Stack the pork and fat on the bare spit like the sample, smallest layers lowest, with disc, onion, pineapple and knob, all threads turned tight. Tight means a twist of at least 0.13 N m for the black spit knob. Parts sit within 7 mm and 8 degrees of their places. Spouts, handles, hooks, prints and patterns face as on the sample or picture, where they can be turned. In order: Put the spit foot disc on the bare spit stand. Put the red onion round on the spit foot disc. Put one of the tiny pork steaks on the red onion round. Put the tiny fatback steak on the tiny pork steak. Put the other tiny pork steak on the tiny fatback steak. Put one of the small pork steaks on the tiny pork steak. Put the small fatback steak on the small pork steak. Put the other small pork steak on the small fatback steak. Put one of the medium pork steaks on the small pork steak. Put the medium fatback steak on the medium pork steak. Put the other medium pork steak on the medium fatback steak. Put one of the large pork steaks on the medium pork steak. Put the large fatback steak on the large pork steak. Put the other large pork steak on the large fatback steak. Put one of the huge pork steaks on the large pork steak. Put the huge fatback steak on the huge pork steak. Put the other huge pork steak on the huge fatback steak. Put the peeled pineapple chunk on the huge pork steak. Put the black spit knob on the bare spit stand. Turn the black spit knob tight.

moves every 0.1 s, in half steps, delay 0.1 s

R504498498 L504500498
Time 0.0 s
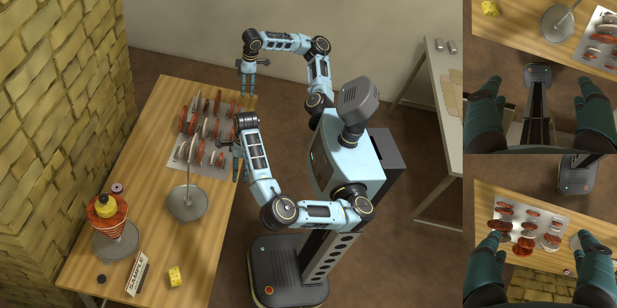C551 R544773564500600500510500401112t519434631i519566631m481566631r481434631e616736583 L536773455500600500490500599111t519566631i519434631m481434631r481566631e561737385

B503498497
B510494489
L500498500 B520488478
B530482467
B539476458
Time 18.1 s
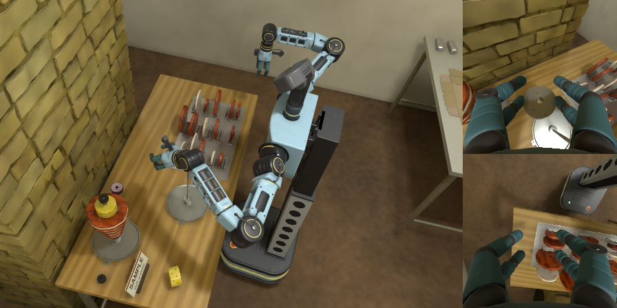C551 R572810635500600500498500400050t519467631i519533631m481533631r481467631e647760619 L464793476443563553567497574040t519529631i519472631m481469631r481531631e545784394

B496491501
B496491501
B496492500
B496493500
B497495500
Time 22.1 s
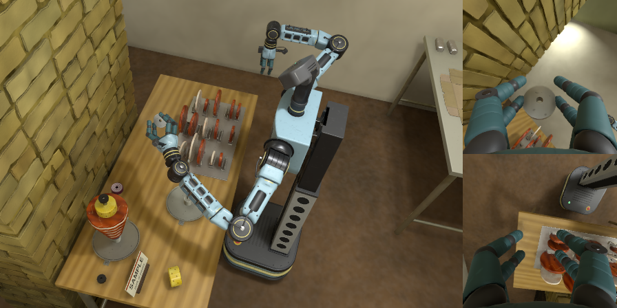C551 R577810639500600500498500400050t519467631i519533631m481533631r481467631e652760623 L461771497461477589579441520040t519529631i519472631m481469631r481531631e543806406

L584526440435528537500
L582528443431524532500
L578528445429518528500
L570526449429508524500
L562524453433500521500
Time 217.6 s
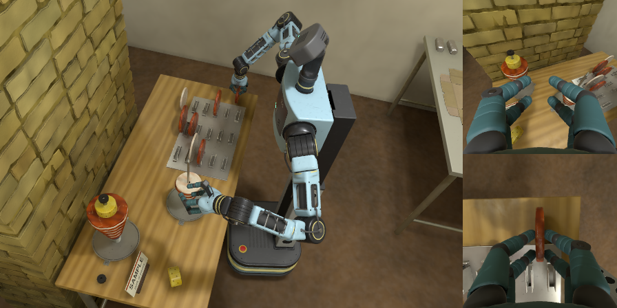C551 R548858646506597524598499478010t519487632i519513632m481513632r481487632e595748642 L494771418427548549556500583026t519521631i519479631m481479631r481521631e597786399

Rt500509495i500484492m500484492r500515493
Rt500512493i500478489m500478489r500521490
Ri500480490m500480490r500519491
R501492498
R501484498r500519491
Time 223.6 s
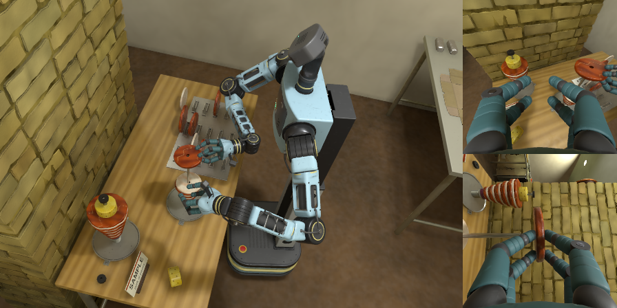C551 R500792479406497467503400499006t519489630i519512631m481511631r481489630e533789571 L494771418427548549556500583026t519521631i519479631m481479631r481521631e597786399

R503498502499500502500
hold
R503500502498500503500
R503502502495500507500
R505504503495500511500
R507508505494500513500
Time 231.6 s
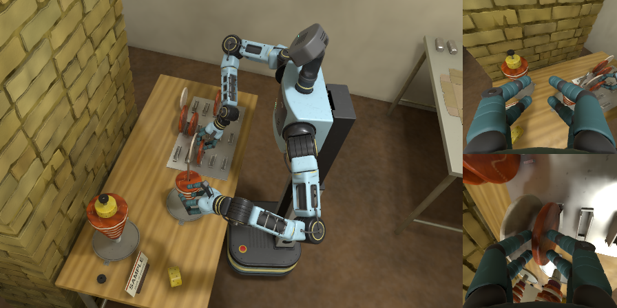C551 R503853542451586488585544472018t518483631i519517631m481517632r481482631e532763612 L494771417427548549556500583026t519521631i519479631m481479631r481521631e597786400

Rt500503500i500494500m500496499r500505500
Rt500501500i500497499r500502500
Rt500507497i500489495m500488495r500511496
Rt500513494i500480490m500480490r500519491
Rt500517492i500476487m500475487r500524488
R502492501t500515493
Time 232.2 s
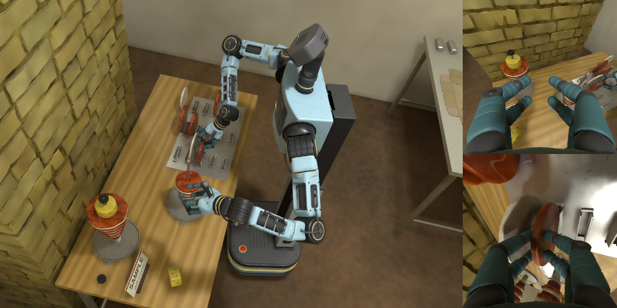C551 R503853542451586488585544472009t518487630i519512631m481512631r481486631e532763612 L494771417427548549556500583026t519521631i519479631m481479631r481521631e597786400

R500484503498500499500r500522489
R498470503498496486500
R498456503494492471500
R495438504491488454500
R493426503488486445500e508430520
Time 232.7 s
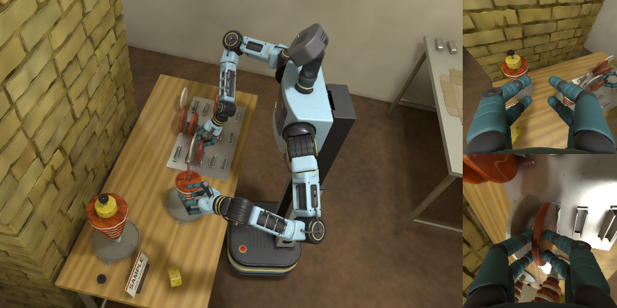C551 R503847542465592484592530474008t518488630i519512631m481512631r481488630e533755615 L494771418427548549556500583026t519521631i519479631m481479631r481521631e597786400

R493426500487486446500e508448516
R494436498486488454500e506468512
R500458497489492470500t500512495i500476487m500475487r500519491e500484503
Re500494500
R503492500
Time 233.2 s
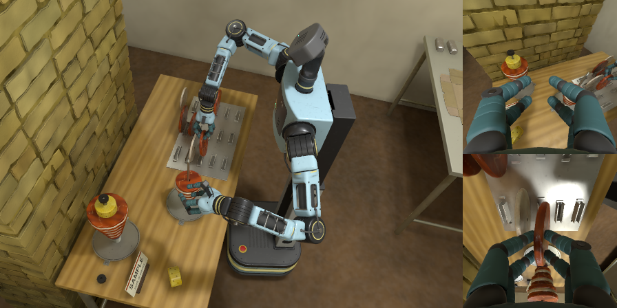C551 R503836542494597476598501480007t518489629i519512631m481512631r481489629e534748617 L494771418427548549556500583026t519521631i519479631m481479631r481521631e598786400

R502496501
R502496501500500500500
hold
R503494500500502500500
R503478495498512503500
R505458486494526505500
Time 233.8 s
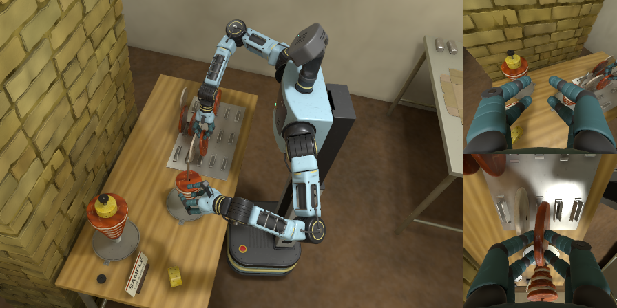C551 R502836542495597476598500479007t518489629i519512631m481512631r481489629e534748617 L494771418427548549556500583026t519521631i519479631m481479631r481521631e598786400

R505434476489542509500t500511496m500475486r500518491
R504416466484556513500
R506402457478566514500e512472511
R504390449472572515500e507470505
R504386442466576513500e500472497
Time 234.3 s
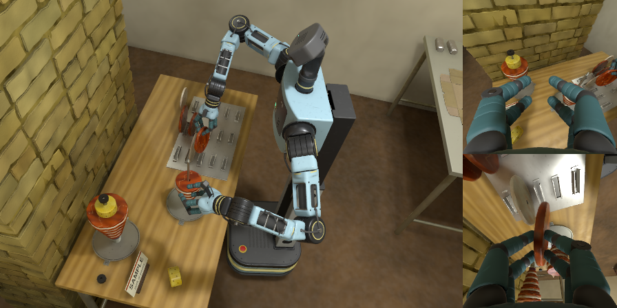C551 R503820535477593471584504446007t518489629i519512631m481512631r481489629e536743619 L494771418427548549556500583026t519521631i519479631m481479631r481521631e598786400

R505382437462578512500
R507384431455578512500
R508386427450576511500
R507392424445574512500
R507400421442570513500
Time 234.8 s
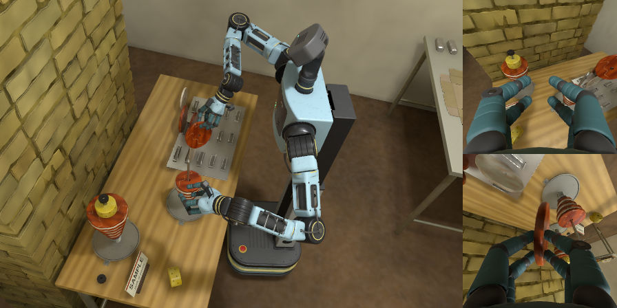C551 R503793519448578466536484408007t518489629i519512631m481512631r481489629e532738613 L494771418427548549556500583026t519521631i519479631m481479631r481521631e597786400

R508412420438566512500
R508424420434562510500t500510496i500475486m500474485r500518492e456506410
R507440421431560510500e457516406
R506456423429556511500e461530399
R504478425425552513500e467548398
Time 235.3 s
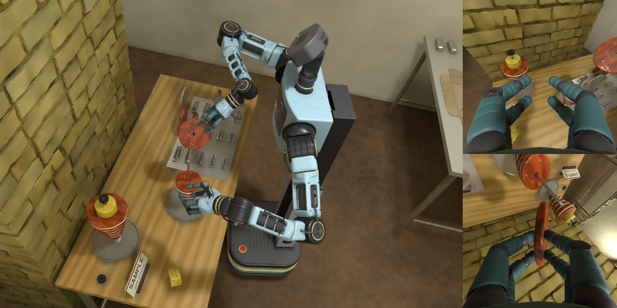C551 R503778503428559464499447415007t518489629i519512631m481512631r481489629e524738598 L494771417427548549556500583026t519521631i519479631m481479631r481521631e597786399

R505496427422546513500
R504516432420542512500
R502534438421536511500
R500548444426530511500
R500558451436524511500e512580435
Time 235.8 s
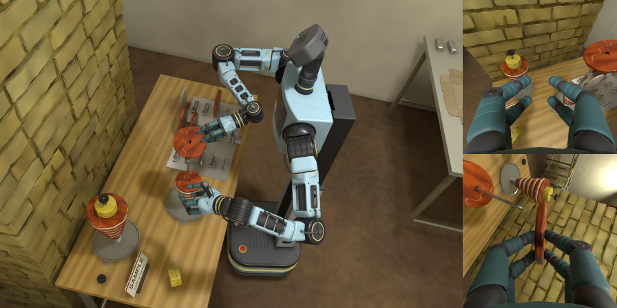C551 R502779487412532465483410461007t518489629i519512631m481512631r481489629e519752577 L494771417427548549556500583026t519521631i519479631m481479631r481521631e597786399

R502560462446516511500e515566447
R502558472460510508500
R503546485474506506500t500509498m500474485r500517493
R502530494
R502514501
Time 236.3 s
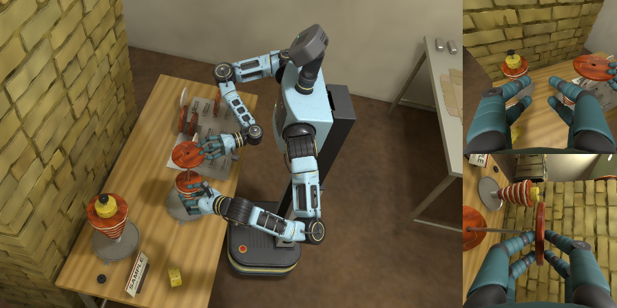C551 R502790479407516468485401495007t518489629i519512631m481512631r481489629e522767566 L494771417427548549556500583026t519521631i519479631m481479631r481521631e597786399

hold
Ri500474485
hold
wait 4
R504496505
hold
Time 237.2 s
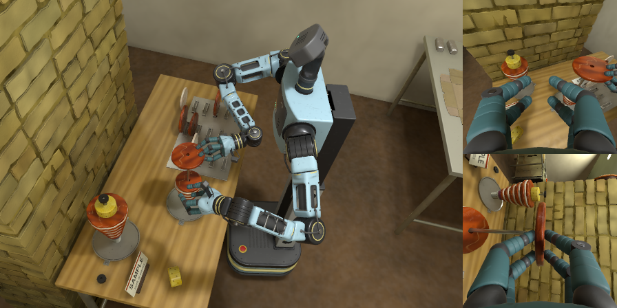C551 R502791479407515468485401495007t518489630i519512631m481512631r481489629e522768566 L494771417427548549556500583026t519521631i519479631m481479631r481521631e597786399

hold
hold
R504500501498500506500
R504502501499500509500i500474484m500473484r500516493
R507508500497498510500
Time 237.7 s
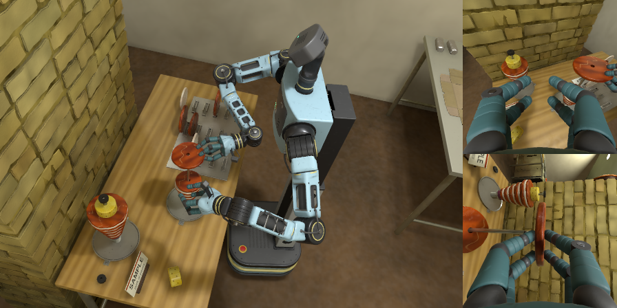C551 R502791479406513468487401496007t518489630i519512631m481512631r481489629e523768565 L494771417427548549556500583026t519521631i519479631m481479631r481521631e597786399

R507512500496498512500
R506518502
R505524503
R503536502e506512492
R503550502e508516489
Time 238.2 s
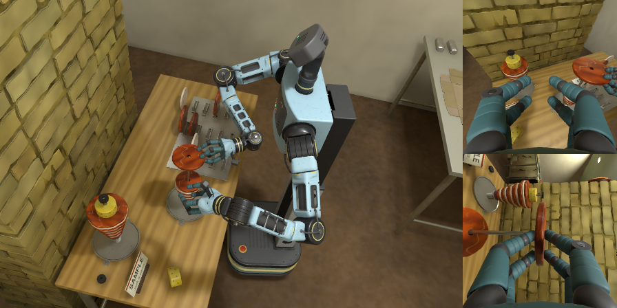C551 R502795479406508467492400497007t518489630i519512631m481512631r481489629e523770565 L494771417427548549556500583026t519521631i519479631m481479631r481521631e597786399

R503568502
R503586502501500498500
R503602502503500495500e523546489
R503608502505500489500e523544489
R502598504506500482500e520536492
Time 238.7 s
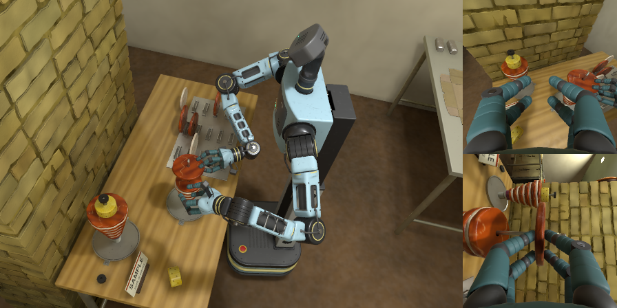C551 R502813479406510467491401496007t518489630i519512631m481512631r481489629e526776562 L494771417427548549556500583026t519521631i519479631m481479631r481521631e597786400

R502584504507500480500e516528499
R502558504506500482500e510518500
R503540502505500486500t500506498i500479489m500479489r500512496e506510499
Rt500502499i500493497m500493497r500504499
R503506502t500499500i500501500m500501500r500499500
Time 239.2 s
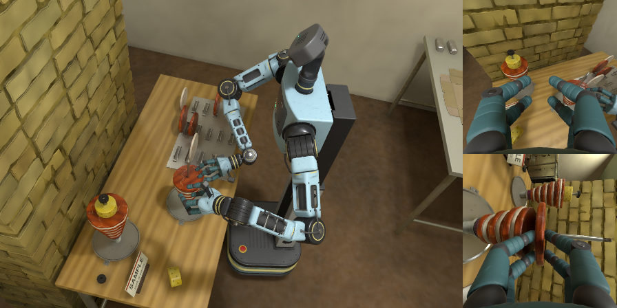C551 R502828479408523468478403492007t518489630i519512631m481512631r481489629e529782562 L494771417427548549556500583026t519521631i519479631m481479631r481521631e597786400

Rt500497500i500503500m500503500r500497500
Rt500497500i500503500m500503500r500497500
hold
hold
hold
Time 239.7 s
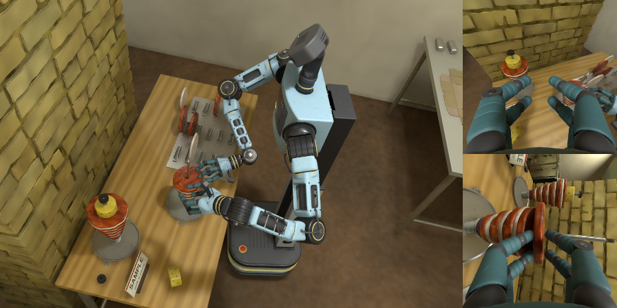C551 R502829479408524468478403491015t518485630i519516631m481516632r481485630e529782562 L494771417427548549556500583026t519521631i519479631m481479631r481521631e597786400

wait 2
R509498504r500499499
R519494508
R537490514
R548484522501500498500
R546476542511498498500r500502500
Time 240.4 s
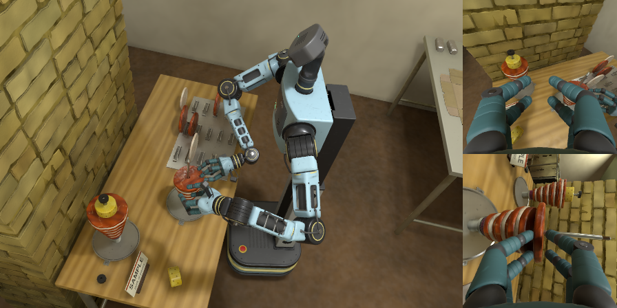C551 R507828481409525468477403491016t518484630i519516631m481516632r481482629e530783563 L493771417427548549556500583026t519521631i519479631m481479631r481521631e597786400

R532468562524498497500r500503500e478470538
R510462586538494495500t500500501i500502500m500502500r500501501e467446557
R493458603549492493500t500499502i500501500m500501500r500499502e461426575
R478456617560488491500t500499501e463408594
R471458627567484489500m500500499e473394604
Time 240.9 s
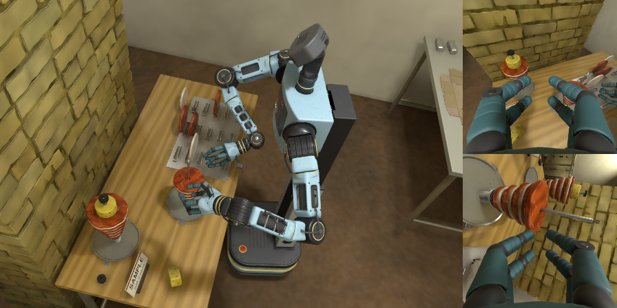C551 R510821496411535471475409468017t518484631i519517631m481517632r481484630e525776572 L494771417427548549556500583026t519521631i519479631m481479631r481521631e597786400

R466460631574478486500e486378613
R462464633576474483500e504368618
R460470633577470481500e524364618 Le500500500
R457476634577466478500e545368613
R457482634576460476500e566392615
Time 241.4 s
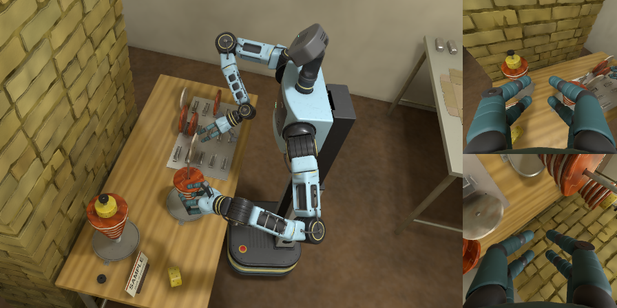C551 R501814527422560481479447418017t518483631i519517631m481517631r481483631e525744601 L494771418427548549556500583026t519521631i519479631m481479631r481521631e597786400

R455488632576458473500e577426616
R457494634571454469500e588464611
R456500635566450469500e589490600
R457508634562446468500e581510582
R458514632559444466500e569522566
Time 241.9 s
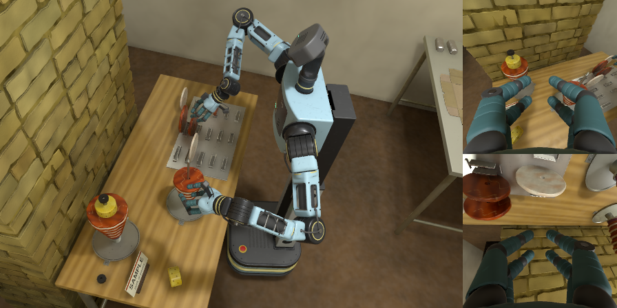C551 R492814555442581495507498400017t518483631i519517631m481517631r481483631e543736625 L494771418427548549556500583026t519521631i519479631m481479631r481521631e597786400

R459524630555440463500e551530546
R460530629552438461500e532528528
R461538627548436460500e515526513
R461542627544434458500e499520502
R464548624540434457500e484516491
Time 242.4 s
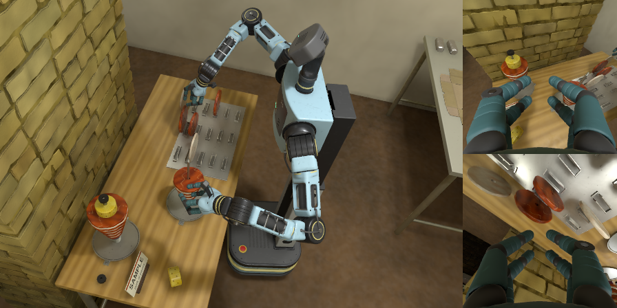C551 R484820580465594506549523416017t518483631i519517631m481517631r481483631e550741631 L494771418427548549556500583026t519521631i519479631m481479631r481521631e597786400

R465552622536434457500e471514482
R466558621530436458500e463524476
R467560619526440457500
R469564613521444461500
R470560604518450464500
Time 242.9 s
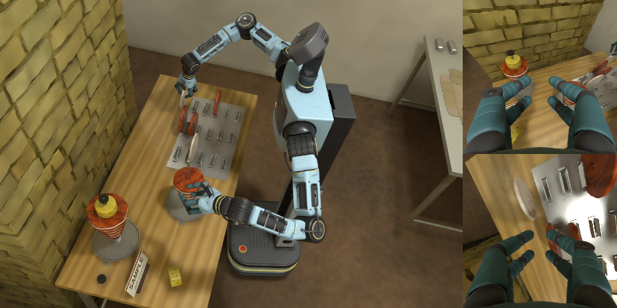C551 R477832607492598517587515454017t518483631i519517631m481517631r481483631e545745628 L494771418427548549556500583026t519521631i519479631m481479631r481521631e598786400

R475554588514458470500
R480542569509466477500
R489526544505478486500
R497512522505490493500
R501502506
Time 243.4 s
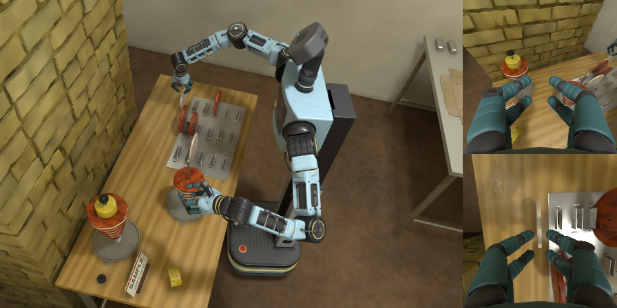C551 R472842623506597523598499479017t518483631i519517631m481517631r481483631e537753620 L493771418427548549556500583026t519521631i519479631m481479631r481521631e598786400

hold
hold
hold
hold
R501500498
R501500498
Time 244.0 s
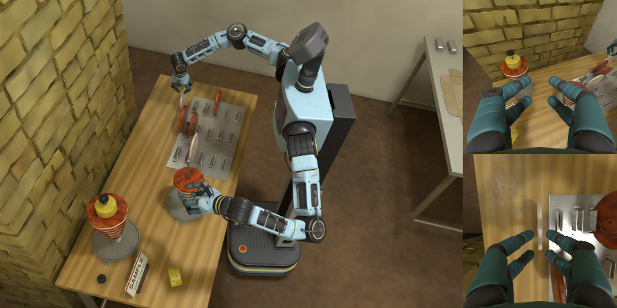C551 R472842623506597524598499479017t518483631i519517631m481517631r481483631e536753619 L494771418427548549556500583026t519521631i519479631m481479631r481521631e598786400

R501500498
hold
hold
R503504502
R505512503
R505524506499498502500
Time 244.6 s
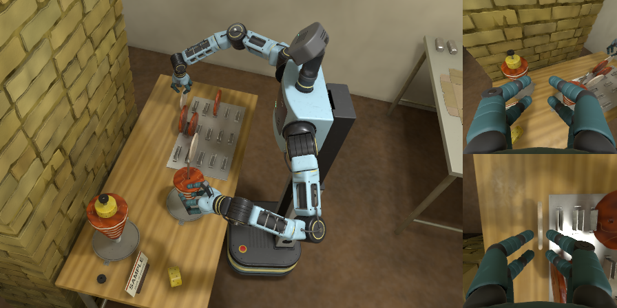C551 R472843623506597525598500479017t518483631i519517631m481517631r481483631e536753619 L494771418427548549556500583026t519521631i519479631m481479631r481521631e598786400

R506534509
R504542512
R504542512
R503534510
R504524505
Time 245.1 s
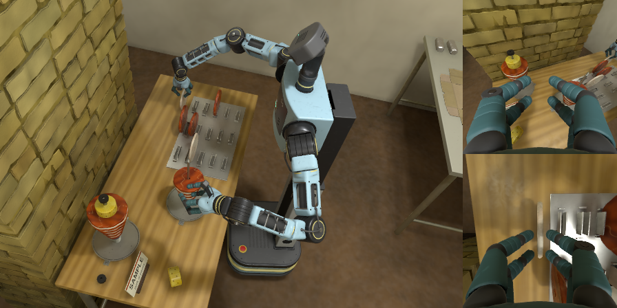C551 R472851625505597524598500480017t518483631i519517631m481517631r481483631e536757618 L494771418427548549556500583026t519521631i519479631m481479631r481521631e598786400

hold
R503504502
hold
Rt500505500i500494500m500496501r500505500
hold
Rt500505500i500494500m500495500r500505500
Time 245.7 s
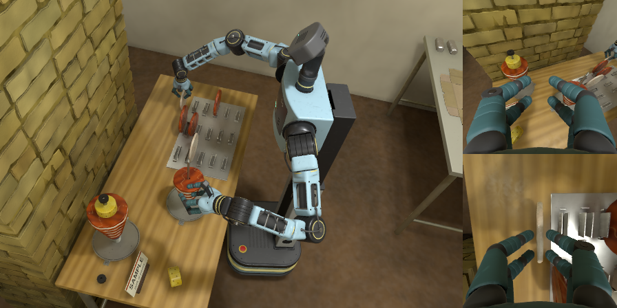C551 R473853626505597524598500480015t518485631i519516631m481516631r481484631e535759617 L494771418427548549556500583026t519521631i519479631m481479631r481521631e598786400

Rt500505500i500494500m500494500r500505500
Rt500505500i500499500m500494500r500505500
Rt500501499i500498499m500499499r500501499
Rt500506497i500488495m500490496r500510496
Rt500512494i500478490m500481491r500518491
